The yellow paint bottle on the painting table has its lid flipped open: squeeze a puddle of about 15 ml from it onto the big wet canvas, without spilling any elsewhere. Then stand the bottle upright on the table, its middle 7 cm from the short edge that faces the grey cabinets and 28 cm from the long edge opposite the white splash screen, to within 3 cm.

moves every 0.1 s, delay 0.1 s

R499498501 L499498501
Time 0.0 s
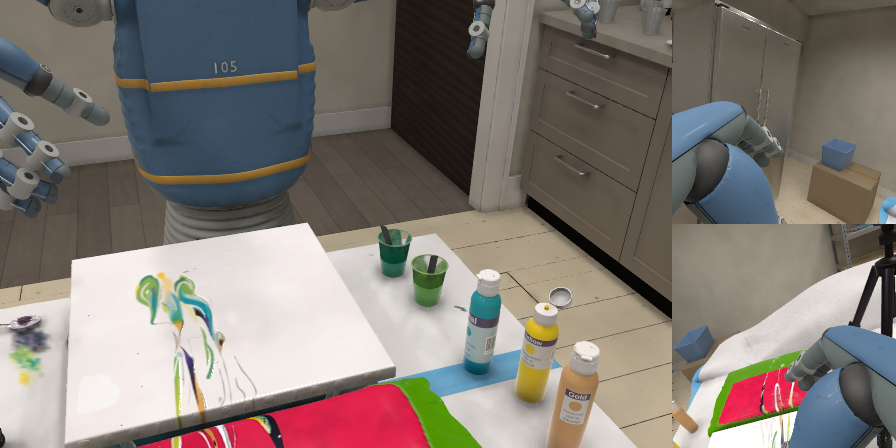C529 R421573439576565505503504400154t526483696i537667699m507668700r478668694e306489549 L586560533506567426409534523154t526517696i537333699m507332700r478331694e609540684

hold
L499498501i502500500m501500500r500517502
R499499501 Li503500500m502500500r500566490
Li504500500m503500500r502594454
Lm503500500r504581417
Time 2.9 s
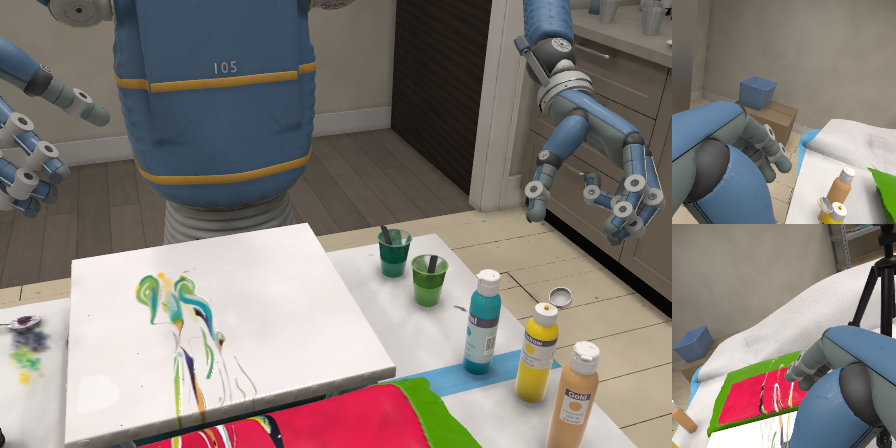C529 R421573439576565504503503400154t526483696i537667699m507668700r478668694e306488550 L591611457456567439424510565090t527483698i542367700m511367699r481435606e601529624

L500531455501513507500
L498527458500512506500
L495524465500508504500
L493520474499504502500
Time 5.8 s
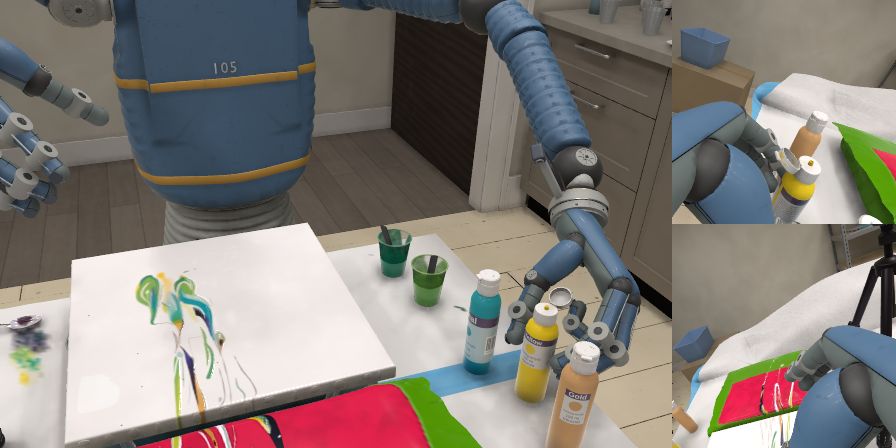C529 R421573439576565505503504400154t526483696i537667699m507668700r478668694e306488550 L575645427437561453440499580054t527465698i542385699m511385699r482435605e577557582

L499499502
hold
Lm500499500
Lt500495500i500506500m500505500
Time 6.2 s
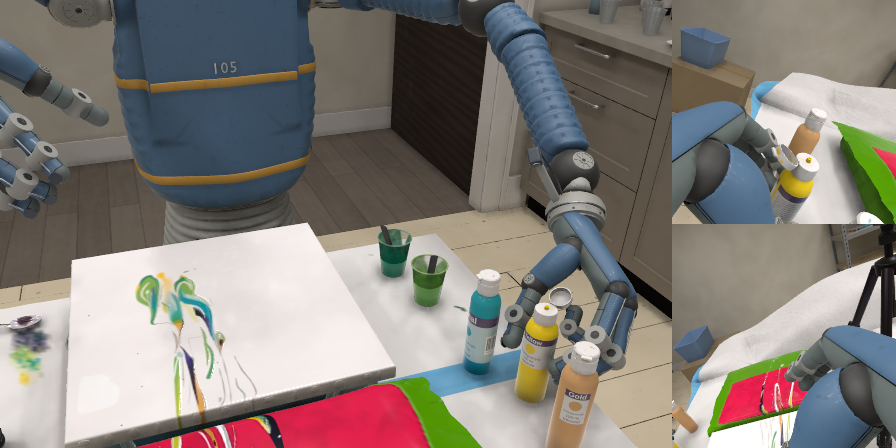C529 R421573439576565505503504400154t526483696i537667699m507668700r478668694e306488550 L575645427437561452439499579056t527466698i542383700m511384700r482435607e576558582

Lt500494500
Li500507500m500505500
Lt500495500i500507500m500506500
Lt500496500i500507500m500506500
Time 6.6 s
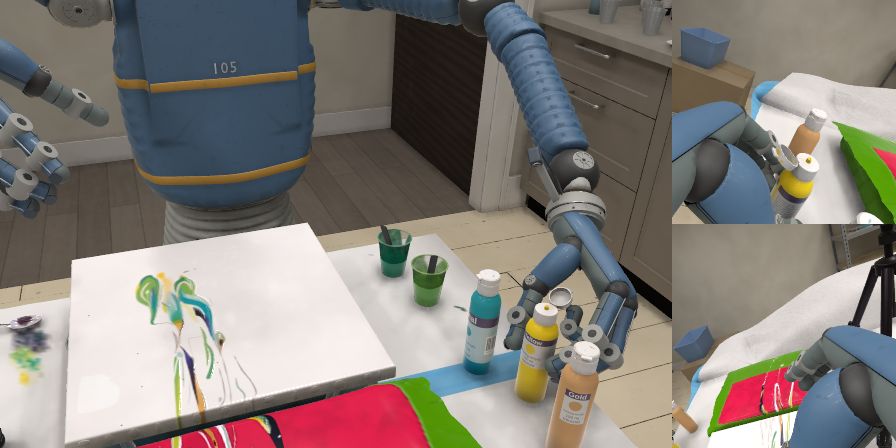C529 R421573439576565505503504400154t526483696i537667699m507668700r478668694e306488550 L575645427437561452439499579045t527461698i542390700m511389700r482435607e576558582

Lt499496500i500507500m500506500
Lt499500500i500507500m500501500
Lt500498499i500502499m500502499
Lt500494499i499502499m500503499r500500498
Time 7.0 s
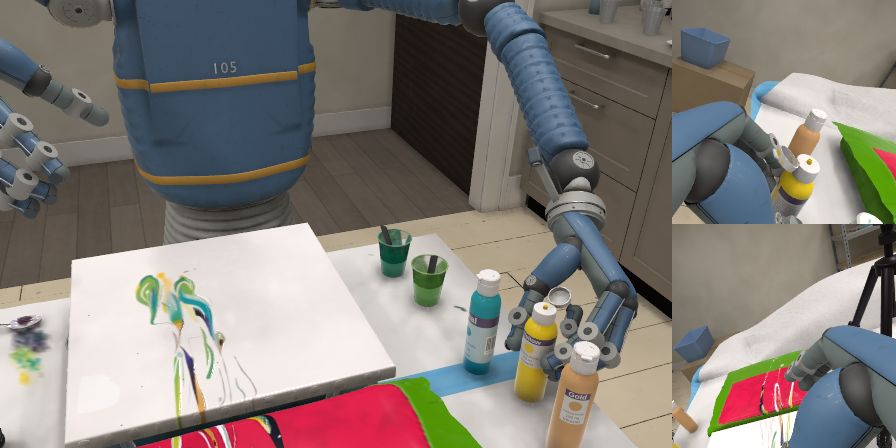C529 R421573439576565505503504400154t526483696i537667699m507668700r478668694e306488550 L575645427437561452439499579038t526460699i542397701m511394700r482435607e576558582

Lt501490498i499502499m500504499r500500495
Lt501491498
Li500505499m500504499r500500495
Lr500500495
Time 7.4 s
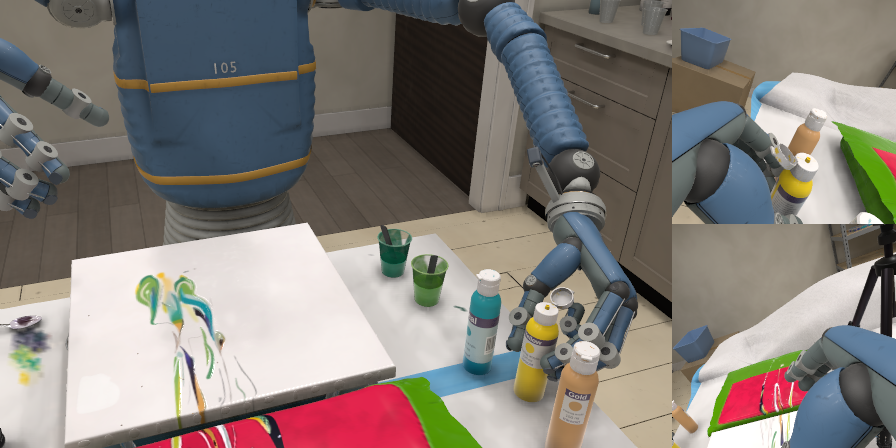C529 R421573439576565505503504400154t526483696i537667699m507668700r478668694e306488550 L575645427437561452439499579036t527457698i542396700m511394700r482435602e576558582

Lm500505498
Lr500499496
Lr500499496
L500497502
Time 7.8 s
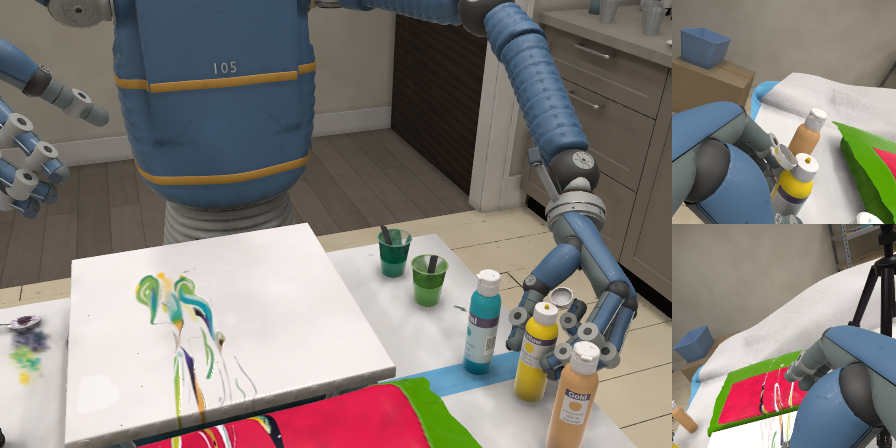C529 R421573439576565505503504400154t526483696i537667699m507668700r478668694e306488550 L575645427437561452439499579036t527458698i542397700m511395700r482434597e576558582

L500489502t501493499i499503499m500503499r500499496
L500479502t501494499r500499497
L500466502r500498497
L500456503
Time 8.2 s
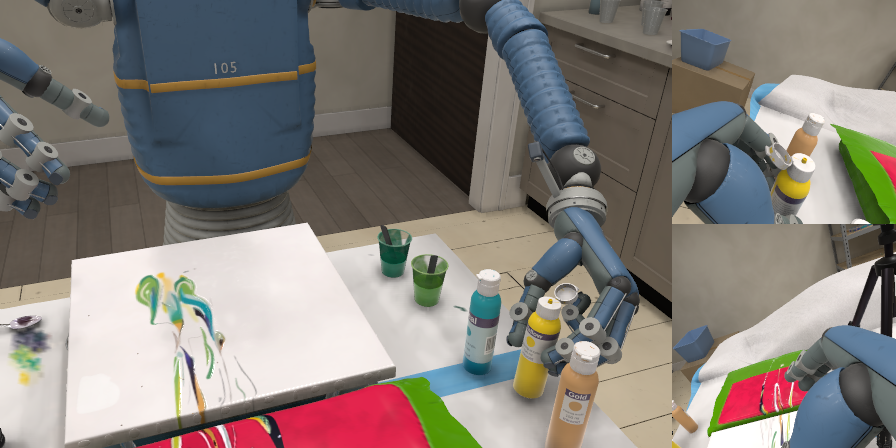C529 R421573439576565505503504400154t526483696i537667699m507668700r478668694e306488550 L575642427437561452439500579035t527457698i542398700m511395700r482433592e577556582

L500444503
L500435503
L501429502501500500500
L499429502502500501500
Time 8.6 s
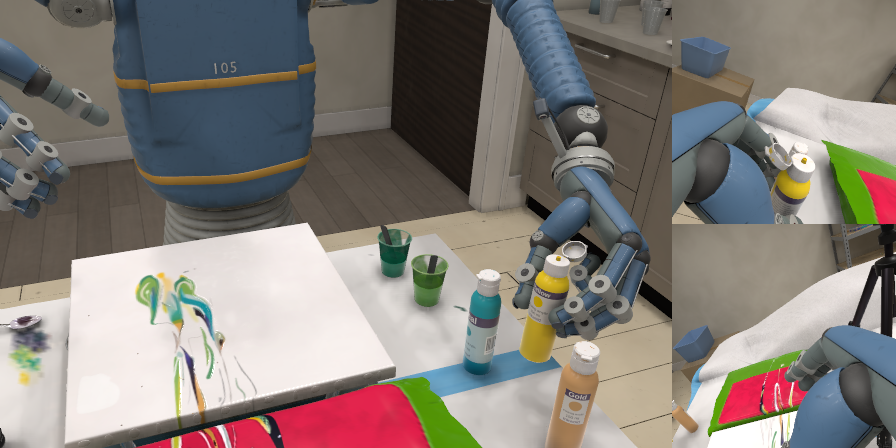C529 R421573439576565505503504400154t526483696i537667699m507668700r478668694e306488550 L575624427437561451439500579035t527457698i542398700m511395700r482432591e578543584

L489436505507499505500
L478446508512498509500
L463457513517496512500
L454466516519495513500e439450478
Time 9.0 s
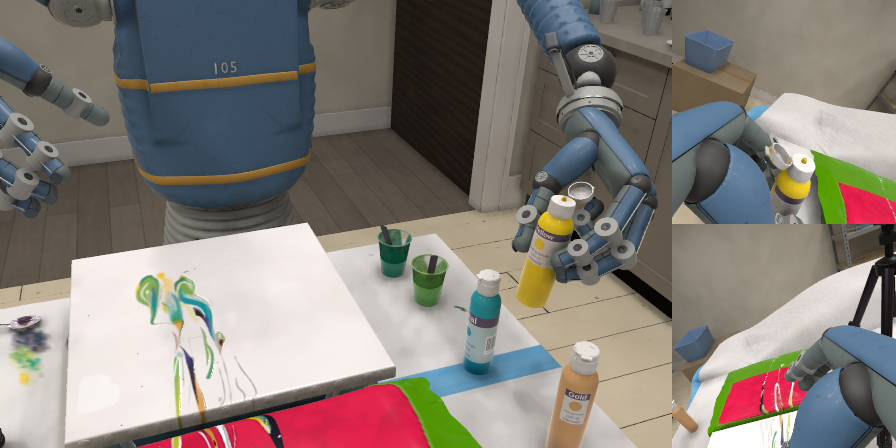C529 R421573439576565505503504400154t526483696i537667699m507668700r478668694e306488550 L570603428434560455437489577035t527457698i542398700m511395700r482432591e571523584

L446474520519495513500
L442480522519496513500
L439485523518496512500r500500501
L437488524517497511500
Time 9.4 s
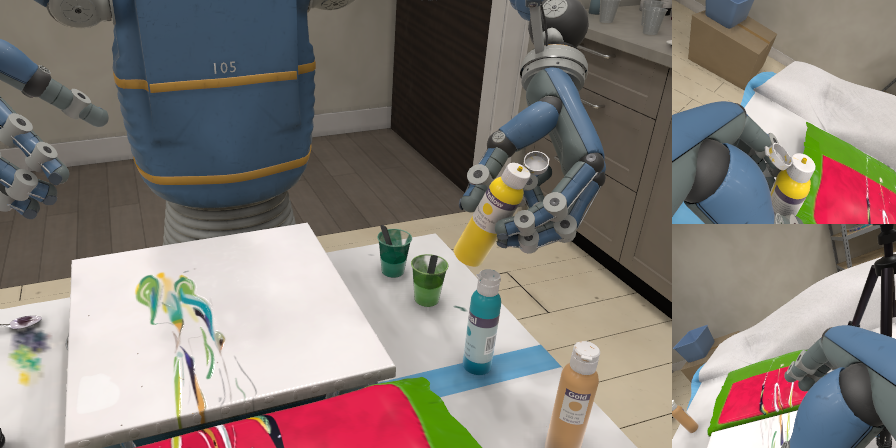C529 R421573439576564505503504400154t526483696i537667699m507668700r478668694e306488550 L552595435427557462436463568035t527457698i542398700m511395700r482432591e554503582

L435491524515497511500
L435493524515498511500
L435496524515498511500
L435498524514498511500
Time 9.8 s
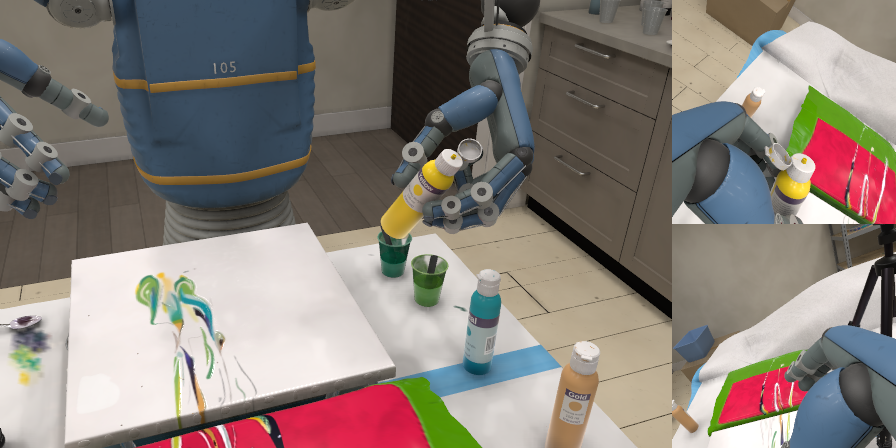C529 R421573439576564505503504400154t526483696i537667699m507668700r478668694e306488550 L530592443422553467439444556035t527457698i542398700m511395700r482432592e538492582

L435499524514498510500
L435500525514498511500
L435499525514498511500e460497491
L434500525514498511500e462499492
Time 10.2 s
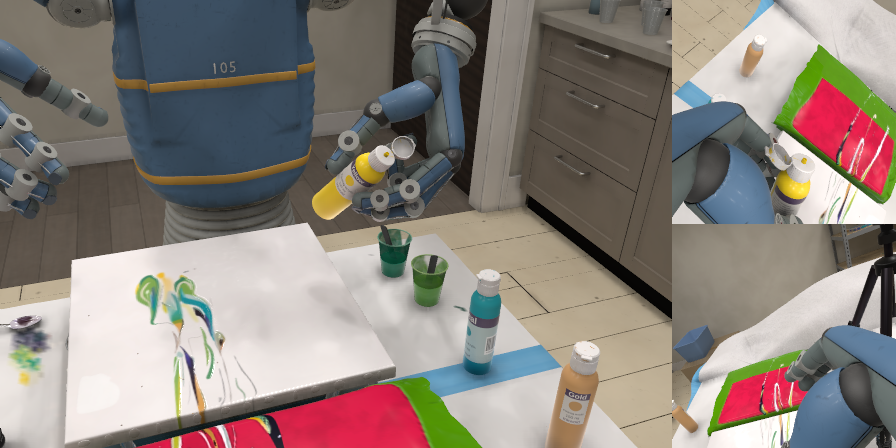C529 R421573439576565505503504400154t526483696i537667699m507668700r478668694e306488550 L507592451417548472444429543035t527457698i542398700m511395700r482432592e525485582

L434500525514498511500e463501492
L434501525515497511500
L434502525515497512500
L434503525516497513500
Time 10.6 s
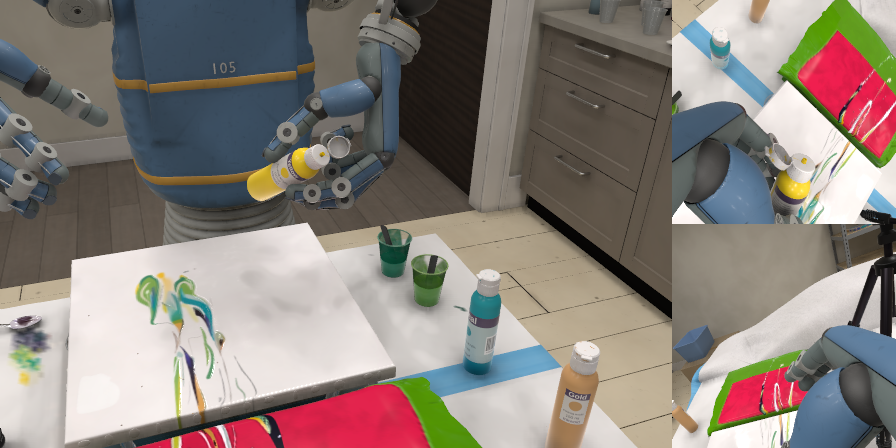C529 R421573439576565505503504400154t526483696i537667699m507668700r478668694e306488550 L485592459413542475452417528035t527457698i542398700m511395700r482432592e512481582

L436505525517497514500
L439508524518496515500
L446511521519496516500
L454513519519496516500e508525478
